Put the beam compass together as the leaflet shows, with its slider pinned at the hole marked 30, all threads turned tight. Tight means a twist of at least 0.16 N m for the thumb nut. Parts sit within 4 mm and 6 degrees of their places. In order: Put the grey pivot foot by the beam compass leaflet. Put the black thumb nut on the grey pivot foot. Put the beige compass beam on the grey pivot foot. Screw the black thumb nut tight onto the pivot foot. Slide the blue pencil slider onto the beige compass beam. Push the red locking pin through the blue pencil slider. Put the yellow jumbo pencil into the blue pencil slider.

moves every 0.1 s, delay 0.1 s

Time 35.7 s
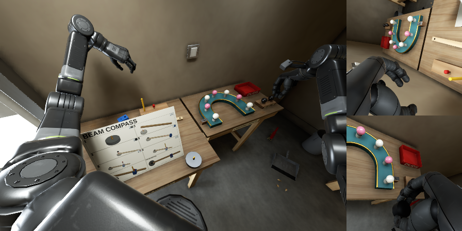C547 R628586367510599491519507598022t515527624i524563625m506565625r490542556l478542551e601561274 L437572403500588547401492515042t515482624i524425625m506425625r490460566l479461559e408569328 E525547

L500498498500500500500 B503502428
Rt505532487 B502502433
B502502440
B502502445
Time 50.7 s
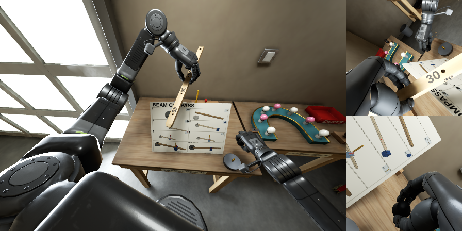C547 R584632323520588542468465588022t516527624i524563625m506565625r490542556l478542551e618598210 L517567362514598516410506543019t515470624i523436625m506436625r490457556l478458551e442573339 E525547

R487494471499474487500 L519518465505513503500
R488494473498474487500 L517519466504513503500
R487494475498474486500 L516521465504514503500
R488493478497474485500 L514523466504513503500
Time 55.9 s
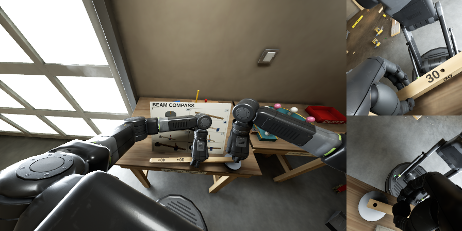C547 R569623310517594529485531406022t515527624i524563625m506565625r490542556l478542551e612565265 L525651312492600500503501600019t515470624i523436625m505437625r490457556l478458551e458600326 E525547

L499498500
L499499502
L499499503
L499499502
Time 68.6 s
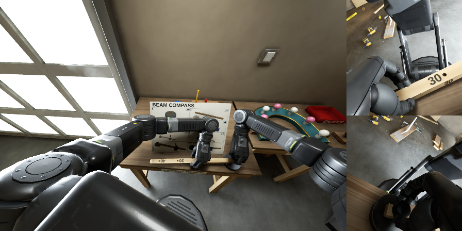C547 R580648313501600498481498402022t515527624i524563625m506565625r490542556l478542551e602575271 L525655312472596499502501600019t515470624i523437625m507437625r490457556l478458551e468597326 E525547

R499506499
hold
hold
R499501499
R499497499499500500500
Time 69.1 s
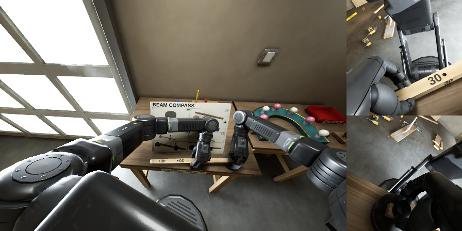C547 R581648313501600498481498402022t516527624i524563625m506565624r490542556l478542551e602575272 L525655312472596499502501600019t515470624i523437625m507437625r490457556l478458551e469597326 E525547

R498497499
R498497498499500499500
R498499498
R499501498
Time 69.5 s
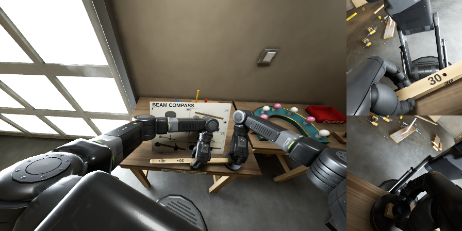C547 R580647313502600496481497402022t516527624i524563625m506565625r490542556l478542551e601575272 L525655312472596499502501600019t515470624i523437625m507437625r490457556l478458551e468597325 E525547

R499503499
R499504499
R500504500
R500503499
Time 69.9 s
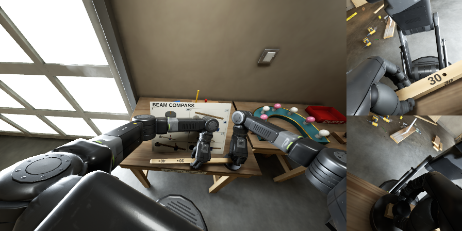C547 R580649313502600496481496402022t516527624i524563625m506565625r490542556l478542551e601576272 L525655312472596499502501600019t515470624i523437625m507437625r490457556l478458551e469597326 E525547

R500501499
hold
hold
R501501499503500501500
R501501499505503502500
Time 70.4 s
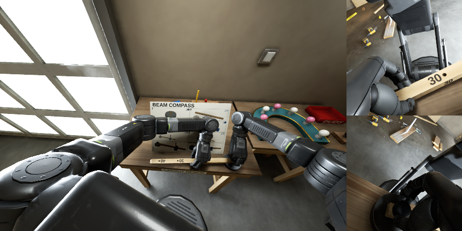C547 R580650313501600497481497402022t516527624i524563625m506565625r490542556l478542551e601576272 L525655312472596499502501600019t515470624i523437625m507437625r490457556l478458551e469597326 E525547

R500501498504521501500
R500501499502540500500e517504482
R499501499501551500500
R499501499502554500500
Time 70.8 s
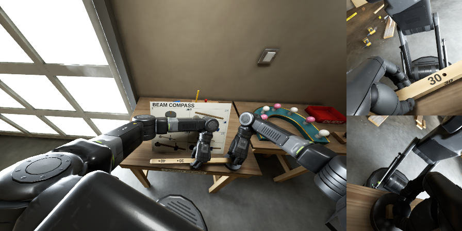C547 R580649313500600500441500419022t515527624i524562625m506565624r490542556l478542551e608578265 L525654312472596499502501600019t515470624i523437625m507437625r490457556l478458551e469597326 E525547

R499501500502556500500e528506463
R499501500501555500500
R500502500501555500500
R500502500501555500500e525499455
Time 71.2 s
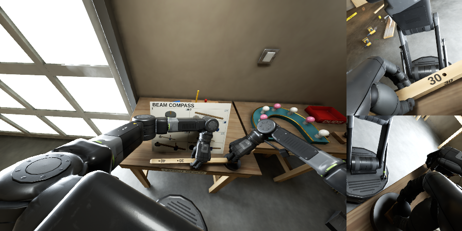C547 R579650313500600500401500483022t516527624i524562625m506565624r490542556l478542551e618580249 L525655312472596499502501600019t515470624i523437625m507437625r490457556l478458551e469597326 E525547

R500501500501555499500t502533486i497483494m500485494
R500501501501554499500
R500502501501548500500
R501502500501542500500m499486495
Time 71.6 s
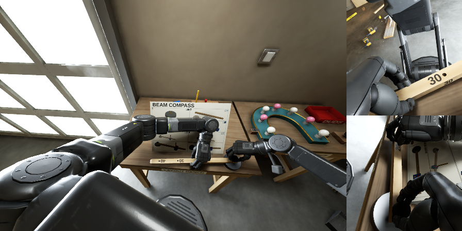C547 R579650314500600500415500553022t515526624i524562625m507565624r490542556l478542551e625578234 L525655313472596499502501600019t515470624i523437625m507437625r490457556l478458551e469597326 E525547

R501502500501539499500
R500502500500538499500e502508481
R500501500500537500500e495527479
R500502500500540500500e488541478
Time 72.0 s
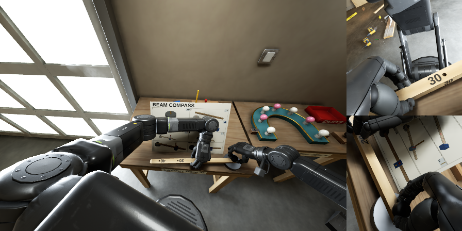C547 R579650314500600500453500588022t514526624i524562625m507565624r490542556l478542551e626581226 L525655313472596499502501600019t515470624i523437625m507437625r490457556l478458551e469597326 E525547

R501501500500546499500e479550482
R501501500500553499500 Li499512495m498511496
R502501501500556499500t505534486i496484494
R502501500500556499500
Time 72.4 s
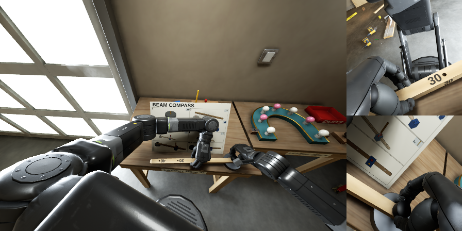C547 R580650314499600501518500598022t514526624i524562625m507565624r490542556l478542551e618598222 L525655313472596499502501600019t515470624i523437625m506437625r490457556l478458551e469597326 E525547

R502501500500556499500
R502500500500549499500
R501500499500531499500i498485494
hold
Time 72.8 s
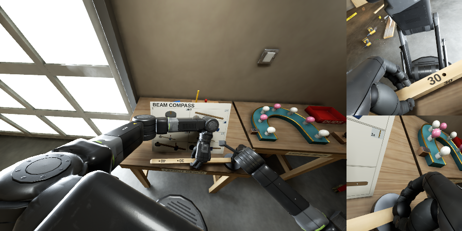C547 R580650314500600501573499568022t516526624i522562625m507564625r490542556l478542551e606610230 L526655312472596499502501600019t515470624i523437625m505437625r490457556l478458551e469597326 E525547

hold
R501497498499500500500t503531488i499486495m499488495
R500495497499499500500t501515496i499494498m500494498
R500495497t500499500i499500500m500499500
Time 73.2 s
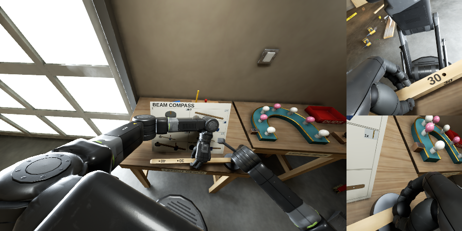C547 R580650313500600501574499567023t516526624i523563625m507565625r490542556l478542551e605611230 L525655312472596499502501600019t515470624i523437625m505437625r490457556l478458551e469597326 E525547

R500495497500496500500t499499500i499501500m500501500
R500496498500478500500t499498500i499501500m500501500e519485488
R500497498499459500500t499498499i500501499m500502499e531473479
R500498498499448500500t499497499i500502499m500503499
